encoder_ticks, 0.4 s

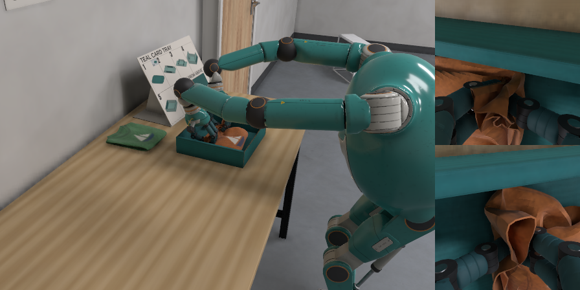R joints 111 34 -96 46 129 -81 -144, 596 -63 829, -26 27 -93, -95 8 30, 0, tips 0 -4 141, 12 7 144, -12 9 145. L joints 100 24 -49 33 -97 102 25, 607 76 834, -30 -21 -93, 95 -8 -29, 0, tips 0 3 140, 12 -13 146, -12 -11 145. Torso joints 409. Base. Camera 213 1318 1548, 24 -84 -48, -96 -29 3
3312,2435,957,2575,3512,1131,414,0,0,-4,141,12,7,144,-12,9,145,3180,2326,1491,2424,948,3207,2337,0,0,3,140,12,-13,146,-12,-11,145,409,0,0,2048

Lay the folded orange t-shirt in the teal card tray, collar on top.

3313,2431,957,2568,3507,1133,412,0,0,16,128,12,-11,135,-12,-11,134,3191,2313,1488,2386,946,3204,2315,0,0,-15,128,12,11,134,-12,9,135,409,0,0,2048
